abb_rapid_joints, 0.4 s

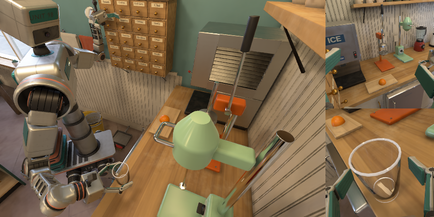R joints -28 7 73 122 -120 103 -90, 282 -568 57, 87 24 -42, 27 -96 0, 112. L joints 60 41 9 121 -101 97 -43, 424 226 564, 35 -93 -7, -90 -32 -29, 144. Torso joints 346. Camera 307 -945 752, 31 70 -64, 92 -39 2
T_ROB_R: MoveAbsJ [-28.4,7.2,73.3,122.2,-119.9,102.6,-90.2], vmax, fine, tool0;
T_ROB_R: g_MoveTo 111.9;
T_ROB_L: MoveAbsJ [59.7,40.8,8.8,120.7,-100.9,97.1,-42.7], vmax, fine, tool0;
T_ROB_L: g_MoveTo 144.0;
Set_torso [345.9];

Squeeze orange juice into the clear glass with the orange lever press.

T_ROB_R: MoveAbsJ [-28.5,7.1,73.3,122.4,-119.9,102.4,-90.0], vmax, fine, tool0;
T_ROB_R: g_MoveTo 70.9;
